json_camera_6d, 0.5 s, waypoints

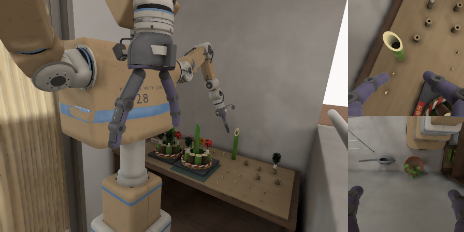R -39 19 323, -5 97 23, 59 -16 80, 126, tips 0 -74 146, 0 74 147. L 344 84 1210, 36 93 13, -19 21 -96, 51, tips 0 34 146, 0 -34 146. Base. Camera 560, 5 -97 -23
{"right": {"position": [-0.039, 0.019, 0.323], "rotation": [-0.809, -0.178, 0.561, 0.586, -0.157, 0.795], "gripper": 0.126, "thumb": [0.000, -0.074, 0.146], "index": [0.000, 0.074, 0.147]}, "left": {"position": [0.344, 0.084, 1.210], "rotation": [0.915, -0.315, -0.251, -0.190, 0.212, -0.959], "gripper": 0.051, "thumb": [0.000, 0.034, 0.146], "index": [0.000, -0.034, 0.146]}, "base": [0.000, 0.000, 0.000]}

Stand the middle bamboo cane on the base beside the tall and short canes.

{"right": {"position": [-0.039, 0.019, 0.323], "rotation": [-0.809, -0.177, 0.561, 0.586, -0.156, 0.795], "gripper": 0.126, "thumb": [0.000, -0.074, 0.146], "index": [0.000, 0.074, 0.147]}, "left": {"position": [0.375, 0.078, 1.222], "rotation": [0.867, -0.445, -0.223, -0.137, 0.218, -0.966], "gripper": 0.051, "thumb": [0.000, 0.034, 0.146], "index": [0.000, -0.033, 0.146]}, "base": [0.000, 0.000, 0.000]}
